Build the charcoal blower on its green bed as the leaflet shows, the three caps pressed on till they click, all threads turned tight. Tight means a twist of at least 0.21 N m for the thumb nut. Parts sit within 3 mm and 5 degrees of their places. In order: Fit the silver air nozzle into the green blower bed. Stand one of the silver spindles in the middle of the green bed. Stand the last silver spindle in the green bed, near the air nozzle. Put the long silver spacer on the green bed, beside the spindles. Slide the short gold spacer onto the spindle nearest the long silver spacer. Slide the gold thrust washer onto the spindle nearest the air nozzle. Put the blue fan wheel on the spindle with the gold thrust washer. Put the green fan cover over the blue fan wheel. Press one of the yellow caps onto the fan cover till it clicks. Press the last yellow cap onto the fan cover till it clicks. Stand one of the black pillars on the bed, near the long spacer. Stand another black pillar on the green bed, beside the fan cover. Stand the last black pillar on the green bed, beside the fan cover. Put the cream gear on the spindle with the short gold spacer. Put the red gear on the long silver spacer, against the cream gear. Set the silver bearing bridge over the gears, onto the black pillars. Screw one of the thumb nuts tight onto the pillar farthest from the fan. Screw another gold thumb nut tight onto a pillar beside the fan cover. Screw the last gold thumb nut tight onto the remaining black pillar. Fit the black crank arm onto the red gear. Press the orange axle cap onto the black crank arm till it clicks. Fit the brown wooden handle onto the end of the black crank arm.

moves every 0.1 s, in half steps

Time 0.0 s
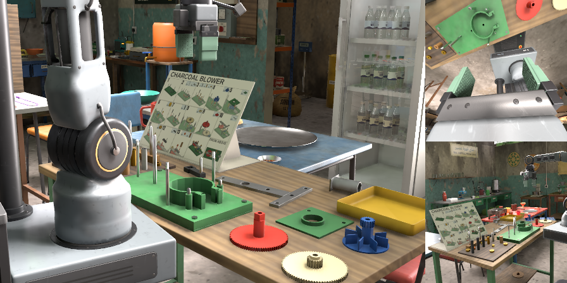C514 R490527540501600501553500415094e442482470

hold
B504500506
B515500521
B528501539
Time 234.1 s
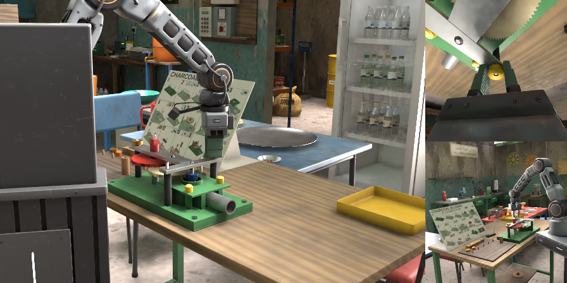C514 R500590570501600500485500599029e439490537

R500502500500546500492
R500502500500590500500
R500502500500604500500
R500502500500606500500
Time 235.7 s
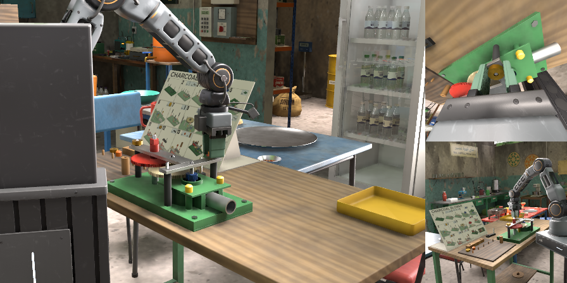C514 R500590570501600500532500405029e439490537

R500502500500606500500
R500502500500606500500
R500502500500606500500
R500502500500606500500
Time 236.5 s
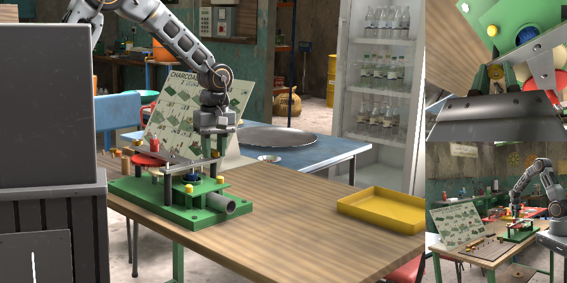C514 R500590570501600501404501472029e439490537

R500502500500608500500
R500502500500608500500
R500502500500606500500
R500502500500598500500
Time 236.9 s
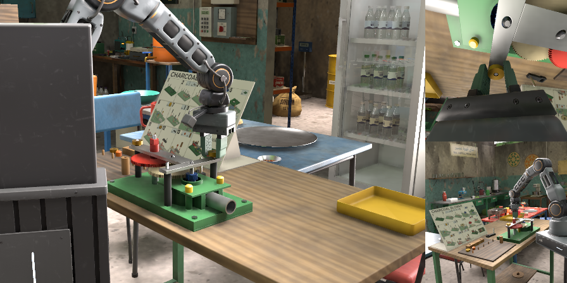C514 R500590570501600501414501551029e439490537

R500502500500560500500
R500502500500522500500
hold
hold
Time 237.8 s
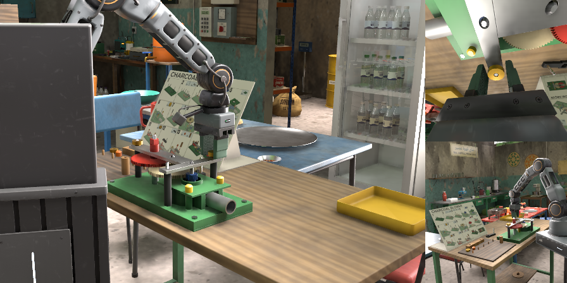C514 R500591570501600500430500572034e439490537

R500500500500456500500
R500500500500416500500
R500500500500398500500
R500500500500396500500
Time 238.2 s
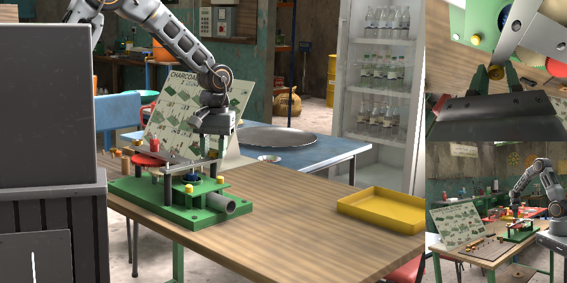C514 R500591570501600500401501516034e439490537

R500500500500396500500
R500500500500396500500
R500498500500396500500
R500498500500394500500
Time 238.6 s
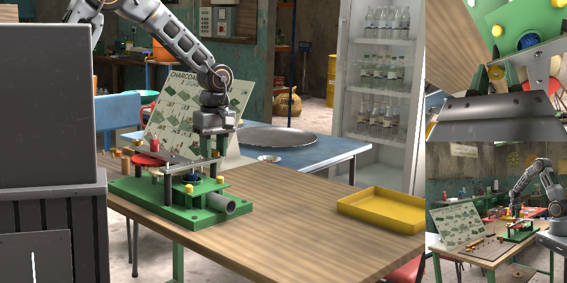C514 R500591570501600501420501440034e439490537

R502500501500394500500
R500500500500396500500
R500500500500396500500
R500500500500396500500
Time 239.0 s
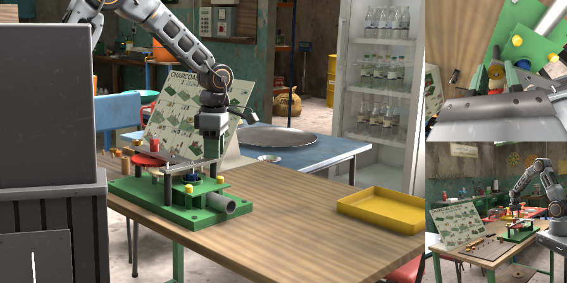C514 R500591570501600501488501401034e439490537

R500500500500396500500
R500500500500396500500
R500500500498396499500
R500500500498396499500
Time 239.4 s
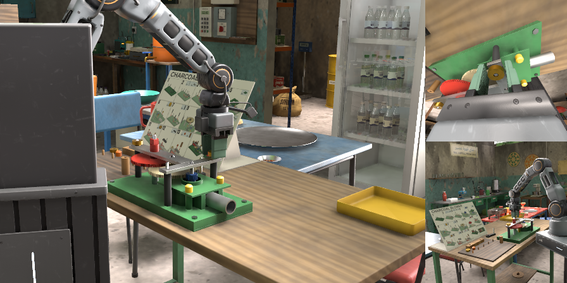C514 R500591570501600500563499423034e439490537

R500500500500394500500
R500500500500394500500
R500500500500396500500
R500500500500396500500
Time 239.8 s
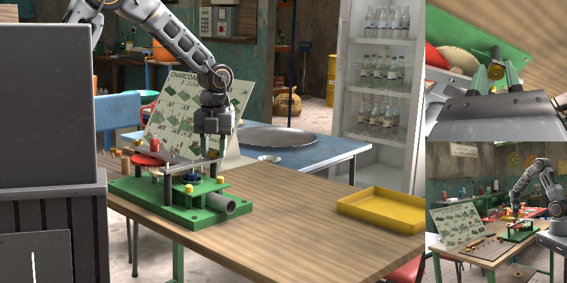C514 R500591570501600501600499493034e439490537

R500500500500396500500
R500500500500396500500
R500500500500396500500
R500500500500396500500
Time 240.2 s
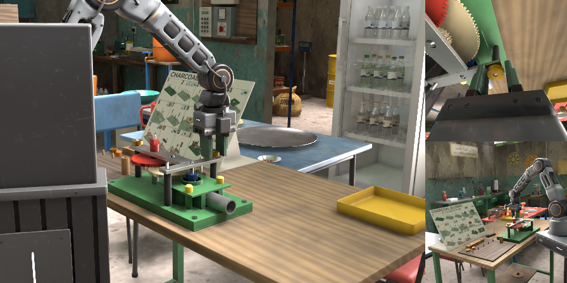C514 R500591570501600501575499567034e439490537

R500500500500396500500
R500500500500402500500
R500500500500440500500
R500500500500480500500
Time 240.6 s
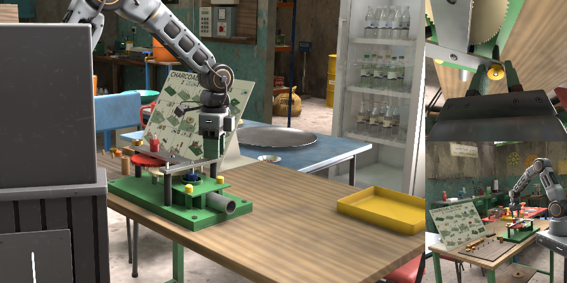C514 R500591570501600500527499596034e440490537

hold
R498500499500500500493
hold
hold
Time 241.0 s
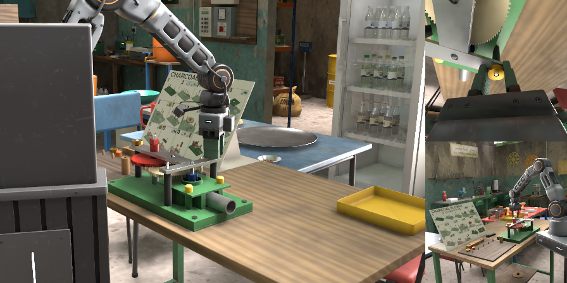C514 R500591570501600500526499597028e439490537

R500500500500500500493
R500500500
R500500500500502500493
R500500500500508500500
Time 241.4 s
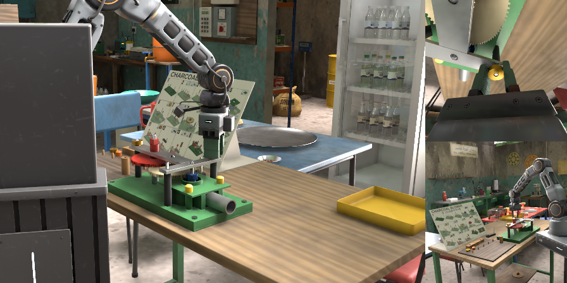C514 R500591570501600500527499596027e439490537

R500500500500544500500
R500500500498584499500
R500500500498602499500
R500500500500604500500
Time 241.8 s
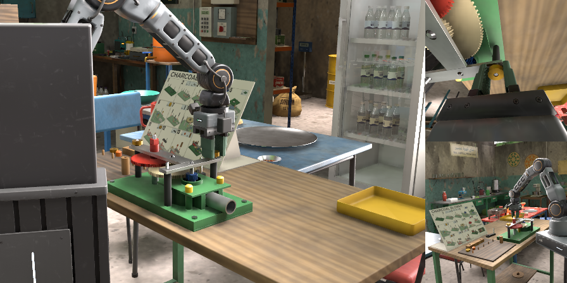C514 R500591570501600500579499561027e439490537

R500500500500604500500
R500500500500606500500
R500500500500606500500
R502500501500604500500
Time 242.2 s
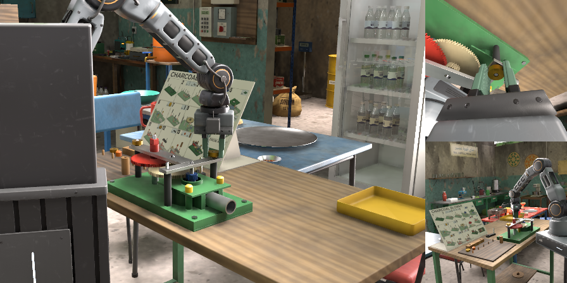C514 R500591570501600500599499485027e439490537

R502500501500604500500
R502500501500604500500
R502500501500604500500
R502500501500606500500
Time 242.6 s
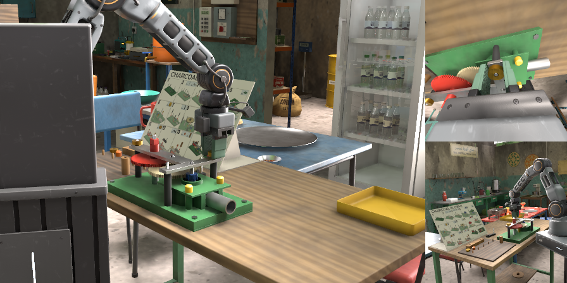C514 R500591570501600500558500418027e439490537

R502500501500606500500
R502500501500604500500
R502500501500604500500
R502500501500604500500
